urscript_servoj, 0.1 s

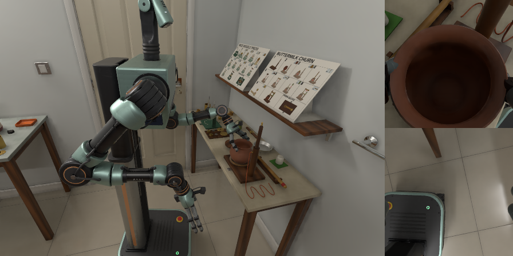R joints -51 10 136 6 -63 93, 241 -250 50, 37 4 -93, 9 -100 0, 126, tips 0 -75 146, 12 74 147, -12 74 147. L joints -2 7 110 37 -74 48, 515 151 133, 50 -50 -71, -71 -70 -1, 98, tips 0 57 146, 12 -55 147, -12 -62 147. Torso joints 759. Base. Camera 207 -792 758, 1 88 -48, 100 0 3
servoj([-0.8899, 0.1781, 2.3737, 0.0983, -1.0934, 1.6155]) # right
rq_move(0) # right
set_thumb([0.000, -0.075, 0.146]) # right
set_index([0.012, 0.074, 0.147]) # right
set_middle([-0.012, 0.074, 0.147]) # right
servoj([-0.0397, 0.1261, 1.9277, 0.6515, -1.2849, 0.8324]) # left
rq_move(57) # left
set_thumb([0.000, 0.057, 0.146]) # left
set_index([0.012, -0.055, 0.147]) # left
set_middle([-0.012, -0.062, 0.147]) # left
set_torso([0.759])
set_base([0.000, 0.000, 0.0000])

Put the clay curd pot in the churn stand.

servoj([-0.0412, 0.1270, 1.9274, 0.6518, -1.2837, 0.8314]) # left
rq_move(56) # left
set_index([0.012, -0.056, 0.147]) # left
set_middle([-0.012, -0.063, 0.147]) # left
set_base([0.000, 0.000, -0.0001])
